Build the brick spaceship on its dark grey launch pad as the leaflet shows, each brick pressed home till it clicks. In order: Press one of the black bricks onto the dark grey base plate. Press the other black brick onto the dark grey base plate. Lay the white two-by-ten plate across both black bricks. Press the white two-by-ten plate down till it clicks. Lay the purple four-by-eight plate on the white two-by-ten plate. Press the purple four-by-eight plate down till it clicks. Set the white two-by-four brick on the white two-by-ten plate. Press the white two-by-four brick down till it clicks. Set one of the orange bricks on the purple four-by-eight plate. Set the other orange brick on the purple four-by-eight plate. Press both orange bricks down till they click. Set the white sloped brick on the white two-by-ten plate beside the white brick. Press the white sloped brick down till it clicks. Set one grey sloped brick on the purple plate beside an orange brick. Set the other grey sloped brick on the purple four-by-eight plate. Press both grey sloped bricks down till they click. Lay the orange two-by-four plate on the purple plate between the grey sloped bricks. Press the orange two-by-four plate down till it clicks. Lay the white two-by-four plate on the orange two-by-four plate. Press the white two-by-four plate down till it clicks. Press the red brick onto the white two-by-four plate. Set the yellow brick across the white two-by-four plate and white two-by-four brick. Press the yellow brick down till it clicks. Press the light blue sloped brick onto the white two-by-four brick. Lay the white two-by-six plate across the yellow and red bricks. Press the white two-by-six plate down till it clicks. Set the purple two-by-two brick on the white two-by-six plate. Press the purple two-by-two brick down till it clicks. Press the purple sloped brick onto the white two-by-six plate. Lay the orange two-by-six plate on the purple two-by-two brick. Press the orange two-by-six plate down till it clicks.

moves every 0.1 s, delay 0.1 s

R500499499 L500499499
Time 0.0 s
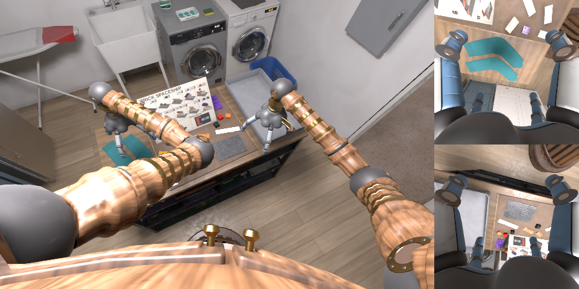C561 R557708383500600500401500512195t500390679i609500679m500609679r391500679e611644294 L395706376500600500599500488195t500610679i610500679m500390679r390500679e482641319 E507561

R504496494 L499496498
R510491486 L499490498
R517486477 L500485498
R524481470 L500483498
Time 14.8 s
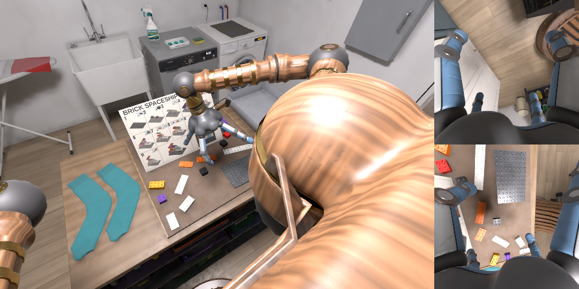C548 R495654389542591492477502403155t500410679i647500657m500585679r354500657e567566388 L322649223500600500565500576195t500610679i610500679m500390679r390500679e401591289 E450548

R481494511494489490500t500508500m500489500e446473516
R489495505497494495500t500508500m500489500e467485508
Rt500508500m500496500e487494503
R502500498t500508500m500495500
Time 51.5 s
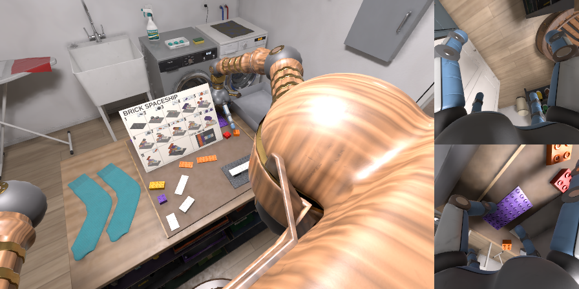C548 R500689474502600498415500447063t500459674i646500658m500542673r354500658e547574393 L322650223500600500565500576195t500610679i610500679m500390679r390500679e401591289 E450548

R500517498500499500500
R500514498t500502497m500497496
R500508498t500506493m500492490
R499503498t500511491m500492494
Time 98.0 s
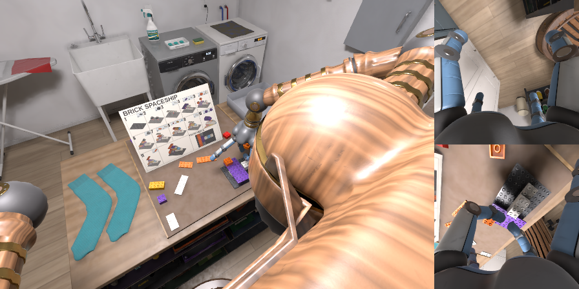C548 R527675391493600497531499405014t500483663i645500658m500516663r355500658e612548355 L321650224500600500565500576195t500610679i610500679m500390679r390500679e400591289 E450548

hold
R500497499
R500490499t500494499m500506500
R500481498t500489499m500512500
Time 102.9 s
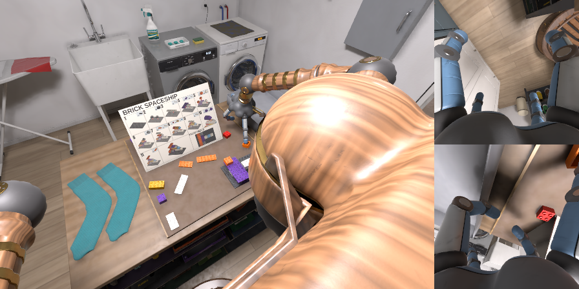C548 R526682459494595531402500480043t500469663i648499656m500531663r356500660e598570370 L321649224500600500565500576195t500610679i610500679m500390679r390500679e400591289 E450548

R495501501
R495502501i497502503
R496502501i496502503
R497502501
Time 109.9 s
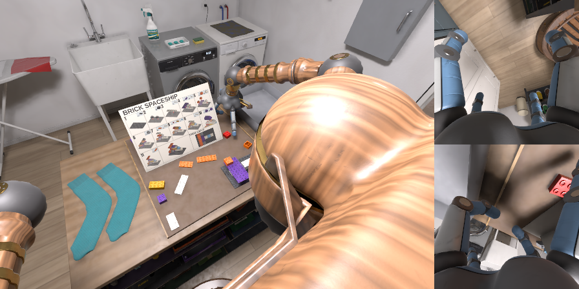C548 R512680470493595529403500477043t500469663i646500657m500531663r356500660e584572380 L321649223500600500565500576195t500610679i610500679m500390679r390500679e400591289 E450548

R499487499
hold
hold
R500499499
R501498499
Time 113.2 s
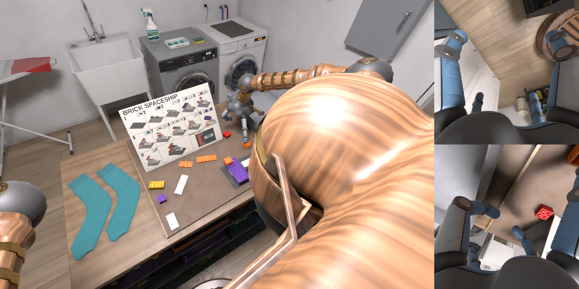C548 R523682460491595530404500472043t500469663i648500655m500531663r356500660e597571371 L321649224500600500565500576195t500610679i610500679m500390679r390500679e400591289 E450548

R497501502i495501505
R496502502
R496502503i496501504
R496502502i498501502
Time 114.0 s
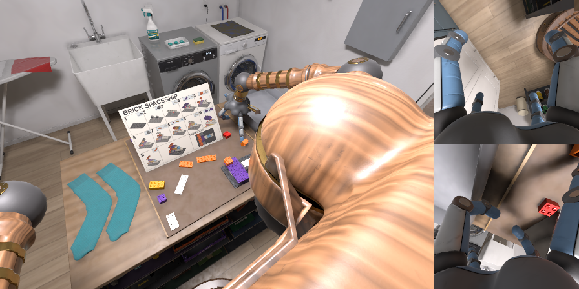C548 R520683463491595530404500472043t500469663i647501656m500531663r356500660e594573374 L321649224500600500565500576195t500610679i610500679m500390679r390500679e400591289 E450548

R496500504
R495499504i498499501
R494498505i498498501
R492496505i499499501
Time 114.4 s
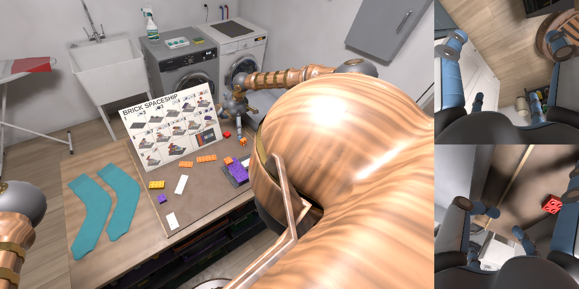C548 R517684465491594531404500473043t500469663i643501661m500531663r356500660e592574375 L321649223500600500565500576195t500610679i610500679m500390679r390500679e400591289 E450548

R492493505i504499496e490497507
R493489505i505500496
R496484503i504500496
R498482500
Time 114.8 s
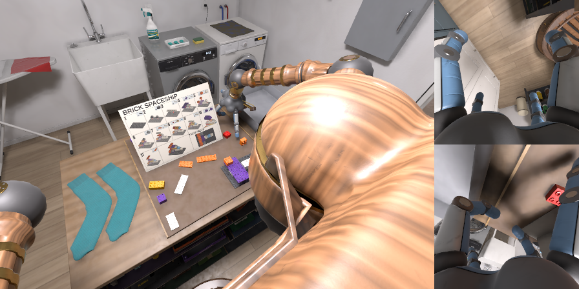C548 R515679468491594532404500473043t500469663i645500659m500531663r356500660e590571377 L321649223500600500565500576195t500610679i610500679m500390679r390500679e400591289 E450548

R500487499
Ri501500499
hold
hold
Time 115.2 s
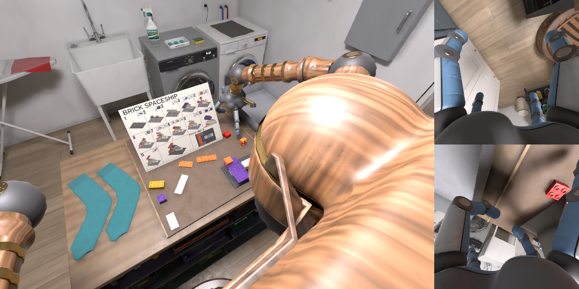C548 R514676468491594532404500473043t500469663i646500657m500531663r356500660e590570377 L321649223500600500565500576195t500610679i610500679m500390679r390500679e400591289 E450548

hold
R506494492503501501500
R513489486505502501500
R518487482507502502500
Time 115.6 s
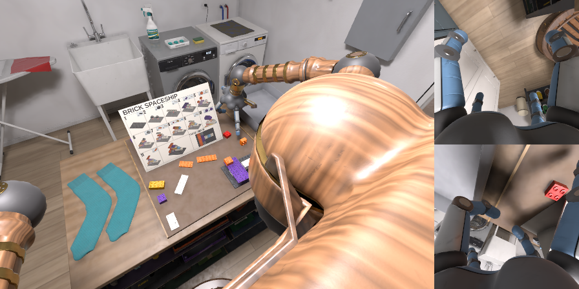C548 R517675465491593536403500474043t500469663i646500657m500531663r356500660e595568373 L322649223500600500565500576195t500610679i610500679m500390679r390500679e400591289 E450548

R519487480508503502500e525492481
R519488479508503502500e525495479 Le501502500
R518490479507503502500
R518493480507503502500
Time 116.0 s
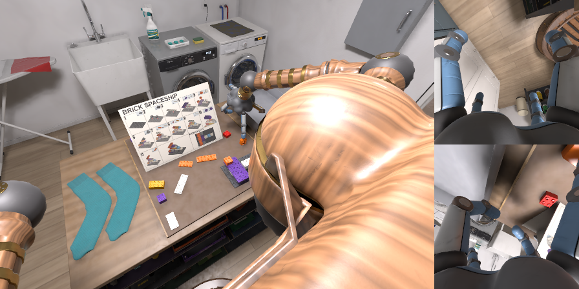C548 R525669457490588547402500478043t500469663i646500657m500531663r356500660e607566363 L321649224500600500565500576195t500610679i610500679m500390679r390500679e400591289 E450548

R516496481507503502500
R511504486505502501500
R505513493
R501518498501500500500
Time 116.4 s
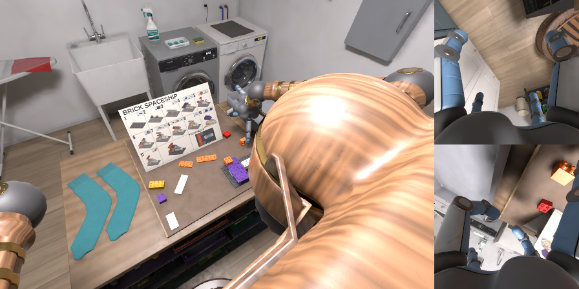C548 R530671452490584554402500481043t500469663i646500657m500531663r356500660e613572355 L321649224500600500565500576195t500610679i610500679m500390679r390500679e400591289 E450548

R499516501
R498509502
R497501503
R497497503
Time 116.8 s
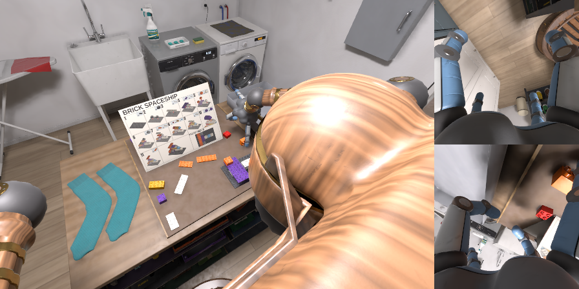C548 R529676453490583554402500481043t500469663i646500657m500531663r356500660e612576356 L321649224500600500565500576195t500610679i610500679m500390679r390500679e400591289 E450548

R497496503
R497495503
R497495504
R497494504
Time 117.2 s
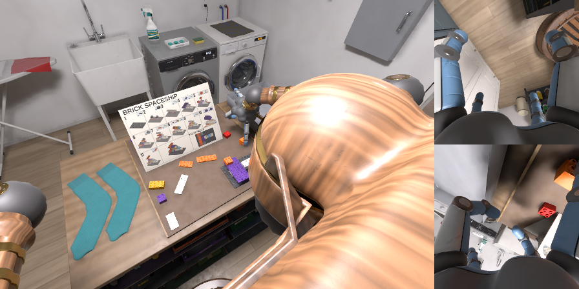C548 R528675456490583554402500481043t500469663i646500657m500531663r356500660e611575358 L321649224500600500565500576195t500610679i610500679m500390679r390500679e400591289 E450548

R496494504e493495508
R496494504
R496495504
R496496505
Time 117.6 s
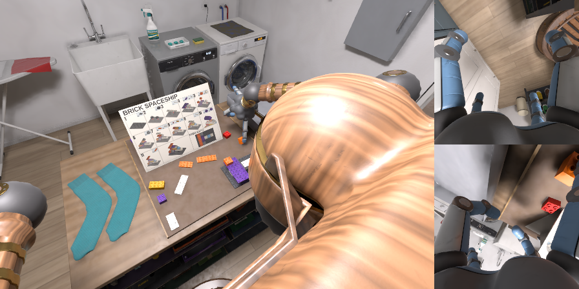C548 R526673458490584554402500481043t500469663i646500657m500531663r356500660e609574360 L321649224500600500565500576195t500610679i610500679m500390679r390500679e400591289 E450548

R496497505
R496497505
R496497505
R497497504
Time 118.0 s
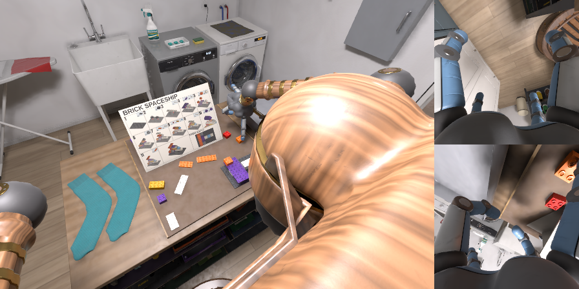C548 R524673461490584554402500481043t500469663i646500657m500531663r356500660e607573362 L321649224500600500565500576195t500610679i610500679m500390679r390500679e400591289 E450548

R497496503
R497494503
R498491502
R499487500
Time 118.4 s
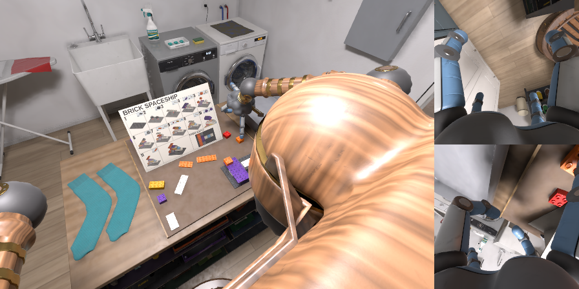C548 R523671463490583554402500481043t500469663i646500657m500531663r356500660e606572363 L321649223500600500565500576195t500610679i610500679m500390679r390500679e400591289 E450548

R500486498
R501490498
hold
R500499499
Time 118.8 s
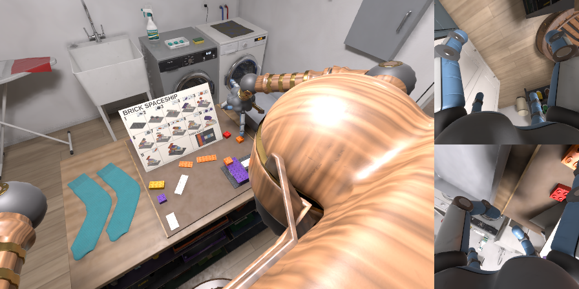C548 R523667463490583554402500481043t500469663i646500657m500531663r356500660e606570363 L321649224500600500565500576195t500610679i610500679m500390679r390500679e400591289 E450548

hold
hold
hold
R501495495498498499500
R501493490496496497500t500503500m500497500r498500498
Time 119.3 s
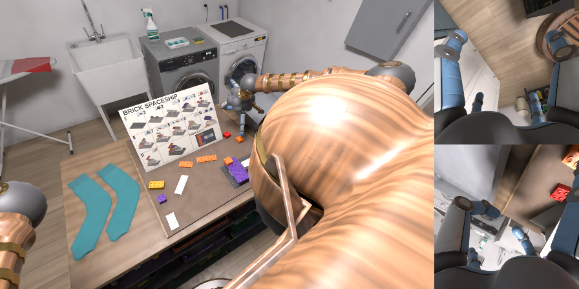C548 R523667463490584554402500481043t500469663i646500657m500531663r356500660e606569363 L321649223500600500565500576195t500610679i610500679m500390679r390500679e400591289 E450548

R502502482492493494500t500502499i499500501m500497498
R504514473487489491500t500507497i494500505m500490495r501500501
R506521466482484490500t500501499i500500501m500498499r497500497
R506524463480482490500t500504498i496500503m500494497r499500499
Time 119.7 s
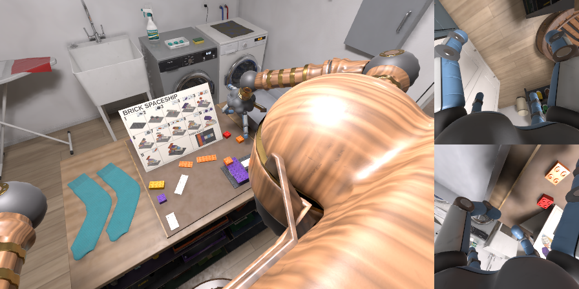C548 R525671453492592539406506467032t500473661i643500660m500525660r358500661e603561366 L321649224500600500565500576195t500610679i610500679m500390679r390500679e400591289 E450548

R506525462479481491500t500499502i503500498m500503503r496500496
R506525462479481492500t500499502r495500496
R504520469483485494500m500504503e484508513
R502514478488489497500r497500497e488508510 Le501500501
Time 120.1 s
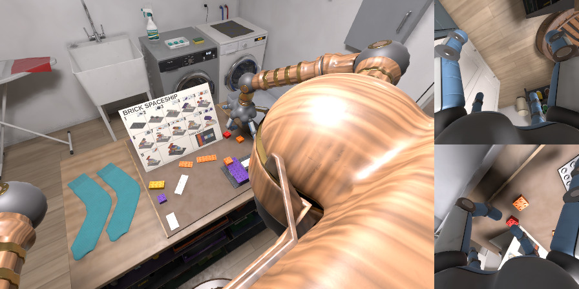C548 R528682437498600509420504440034t500473662i646500657m500526662r356500659e598561371 L321649224500600500565500576195t500610679i610500679m500390679r390500679e400592289 E450548

R502506487493494498500
hold
hold
hold
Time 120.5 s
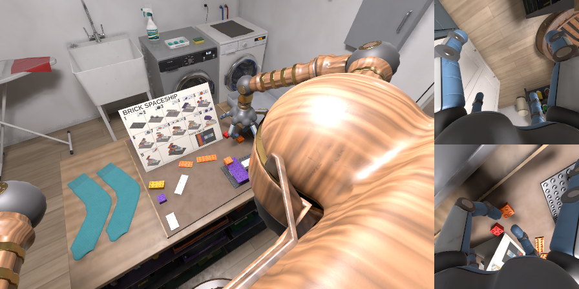C548 R528685432500600500425500434035t500473663i645500658m500527663r354500657e596562372 L321649223500600500565500576195t500610679i610500679m500390679r390500679e400591289 E450548

hold
hold
R499499499
R499500499
hold
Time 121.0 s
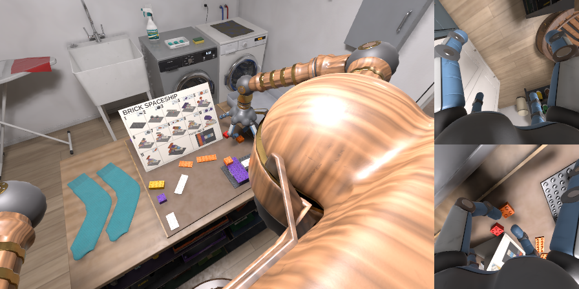C548 R528685432500600500424500434035t500473663i645500658m500528663r354500657e596562372 L321649223500600500565500576195t500610679i610500679m500390679r390500679e400591289 E450548

hold
hold
R501505499500506500500
R502512499500511500500
R502516499500509500500
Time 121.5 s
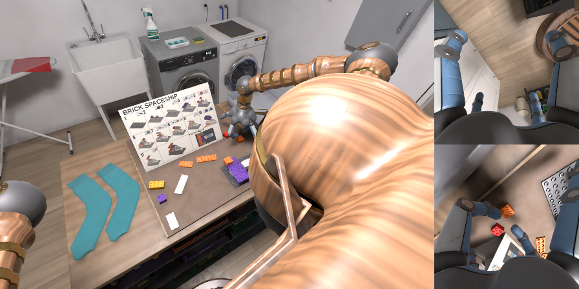C548 R528687432500600500421500439035t500473663i645500658m500528663r354500657e596564373 L321649224500600500565500576195t500610679i610500679m500390679r390500679e400591289 E450548

R501515499
R500509499501501500500
hold
hold
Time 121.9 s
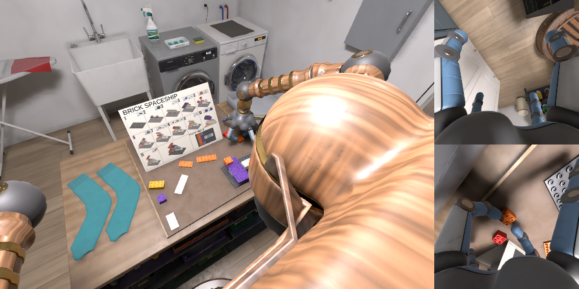C548 R528693433500600500417500444035t500473663i645500658m500528663r354500657e595568373 L321649223500600500565500576195t500610679i610500679m500390679r390500679e400591289 E450548

R501498498500500500500t500503500m500497500
Rt500508500m500492500
Rt500512500m500488500
Rt500508500m500491500
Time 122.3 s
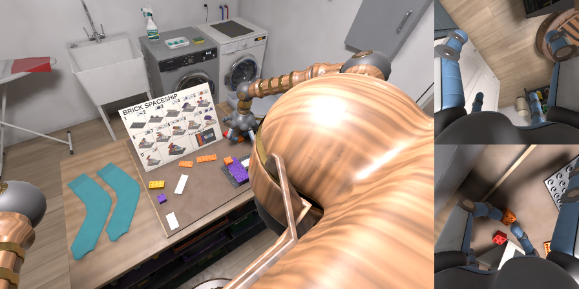C548 R528692433500600500417500444025t500478663i645500658m500523663r354500657e596568373 L321649223500600500565500576195t500610679i610500679m500390679r390500679e400591289 E450548

Rt500504497i499500500m500494496r502500502
Rt500508493i496500503m500487489r507500506
Rt500513489i493500505m500480483r507500506
Rt500510492i493500505m500484488r508500506
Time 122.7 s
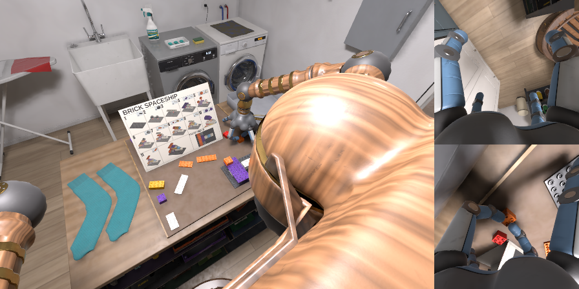C548 R528692433500600500417500444017t500482663i639500664m500519663r358500661e595568373 L321649223500600500565500576195t500610679i610500679m500390679r390500679e400591289 E450548

Rt500506495i494500504m500490493r508500506
Ri497500502r508500506
Rr508500505
Ri503500498r508500505
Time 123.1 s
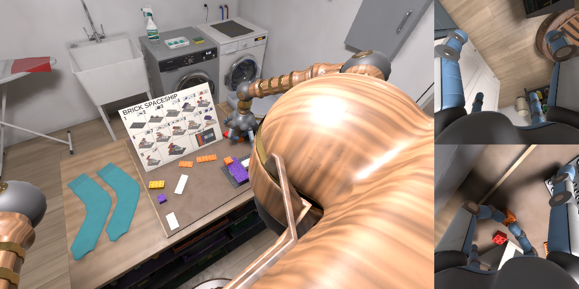C548 R528692433500600500417500444017t500482663i626500673m500519663r367500668e595568373 L321649223500600500565500576195t500610679i610500679m500390679r390500679e400591289 E450548

Ri503500498r508500505
Rr508500505
Rr508500504
R500498498
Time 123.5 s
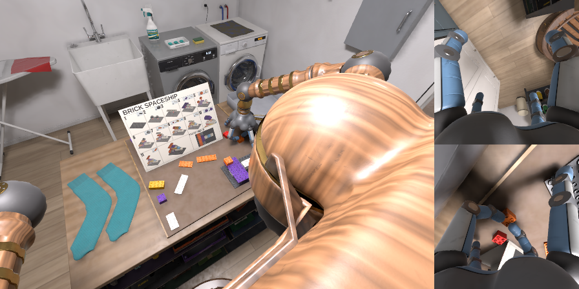C548 R528692433500600500417500444017t500482663i626500673m500519663r377500674e595568373 L321649223500600500565500576195t500610679i610500679m500390679r390500679e400591289 E450548

R503491495500498500500
R506482489500494500500r504500502e506486495 Le501501500
R512477476500487500500e514477488
R516476463500480500500e521476481
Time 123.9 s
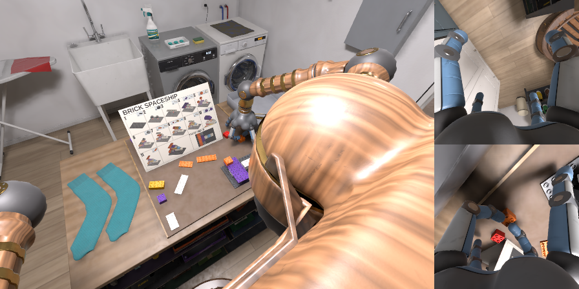C548 R530688429500600500421500438017t500482663i626500673m500519663r383500676e600561369 L321649223500600500565500576195t500610679i610500679m500390679r390500679e400591289 E450548

R511477455500474500500t500508494m500488492r501500500e520478480
R502479453500471500500t500509493m500486490e514478484
R495484453499470500500t500511492m500484488e511482487
R491485454499469500500t500512491m500482487e506483491
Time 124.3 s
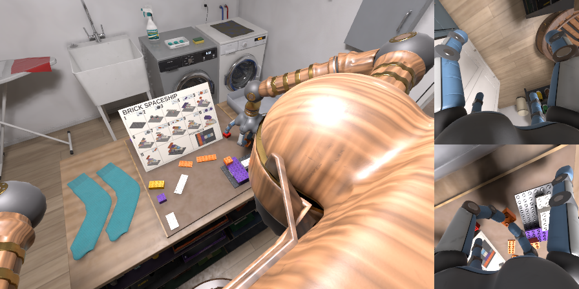C548 R533678410500600501452501412017t500482663i626500673m500519663r385500677e607550361 L321648224500600500565500576195t500610679i610500679m500390679r390500679e400591289 E450548

R488488454499469500500t500513490m500480485e503485494
R488492454499470500500t500514489m500479484e500488497
R488496454499470500500e498491500
R487499454499470500500
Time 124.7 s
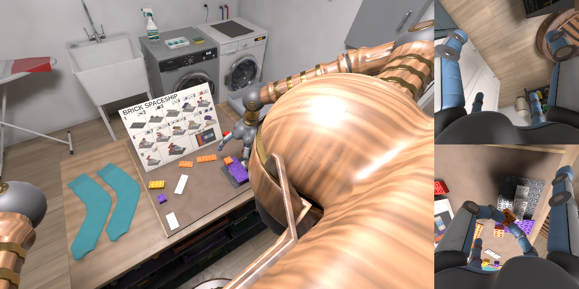C548 R529674390500600501498501400017t500482663i626500673m500519663r385500677e609544358 L321649224500600500565500576195t500610679i610500679m500390679r390500679e400591289 E450548

R488505455499470500500
R489511458499472500500
R492513467500479500500
R495512479500486500500
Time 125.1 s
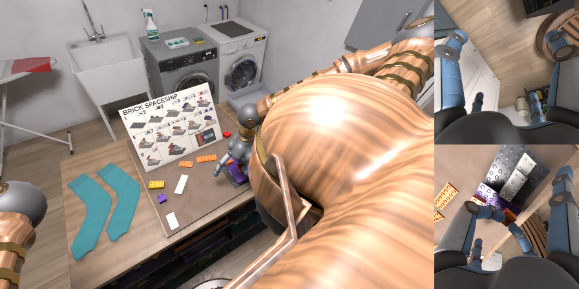C548 R523678372500600500541500409017t500482663i626500673m500519663r385500677e607547361 L321649224500600500565500576195t500610679i610500679m500390679r390500679e400591289 E450548

R498507489
hold
Rt500512491m500481486
R500498499500500500500t500509494i502500499m500486491r502500501
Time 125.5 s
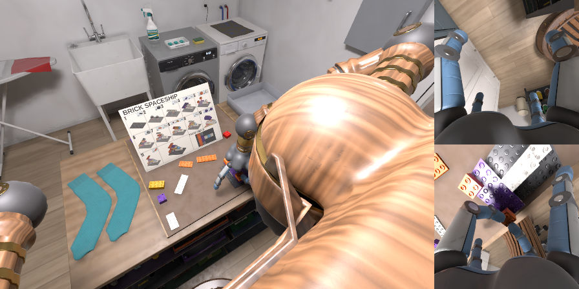C548 R523681368500600500548500412017t500482663i626500673m500519663r385500677e606548362 L321649224500600500565500576195t500610679i610500679m500390679r390500679e400591289 E450548

R500499499t500506495m500490493
R500501499500500501500r501500500
R500504500501500502500i501500499
R501504499i501500499r499500500
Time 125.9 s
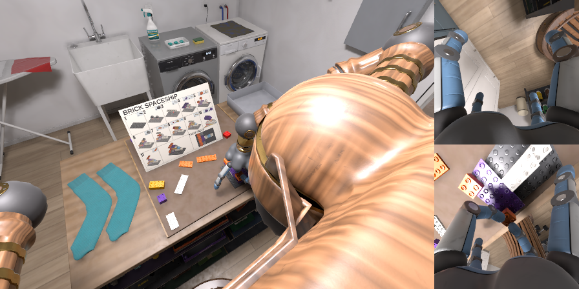C548 R523681368499600500549501413017t500482663i628500672m500519663r386500678e607549361 L321649224500600500565500576195t500610679i610500679m500390679r390500679e400591289 E450548

R501502499
R500501499i498500501r499500500
R500501498i496500502
R500501498t500507495m500489493
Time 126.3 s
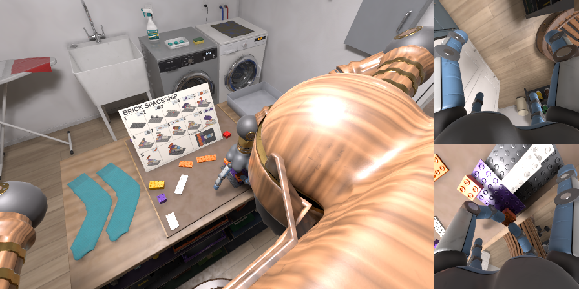C548 R522682369499600501549502413018t500482663i627500672m500519663r385500677e607550361 L321649224500600500565500576195t500610679i610500679m500390679r390500679e400591289 E450548

Rt500509494i496500502m500487491
Rt500510493i496500502m500485490
Rt500511492i496500502m500483488
Rt500513490i496500502m500480485
R500500497t500514489m500479484
Ri497500501
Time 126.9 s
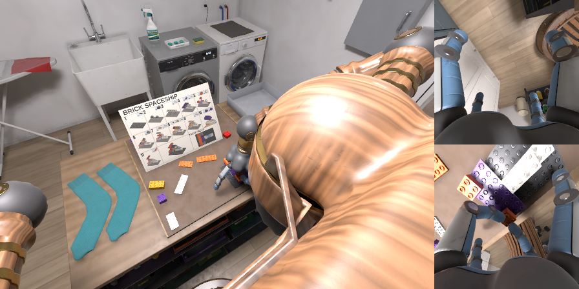C548 R523682369499600501549502413017t500482663i620500676m500519663r385500677e607550361 L321649224500600500565500576195t500610679i610500679m500390679r390500679e400591289 E450548

R500500497t500512491m500481486
Rt500509494i497500501m500487491r502500501
R500499498t500507495i496500501m500489493
R500499499t500508494i498500501m499488492r501500500
Rt500507495i499500501m499489493
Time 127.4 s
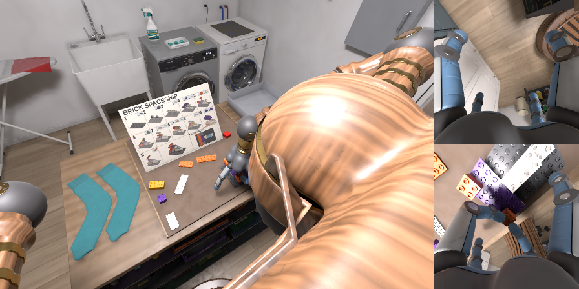C548 R522683368499600501549502413017t500482663i615500678m500519663r386500678e607550361 L321649224500600500565500576195t500610679i610500679m500390679r390500679e400591289 E450548

Rm500490493
Rr499500500
Ri500500499
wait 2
Rt500504497i501500500m500493496
Rt500501499m500498499
Rt500499500i499500501m500501500
Rt500498500m500502500
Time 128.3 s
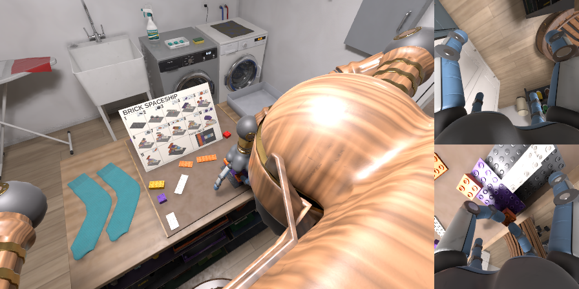C548 R522683368499600501549502413018t500482663i615500677m500519663r385500678e607550361 L321649224500600500565500576195t500610679i610500679m500390679r390500679e400591289 E450548

Rt500497500m500503500
Rt500496500i507500497m500504500r493500496
Rt500495500i517500491m500504500r483500491
Ri517500491r480500489
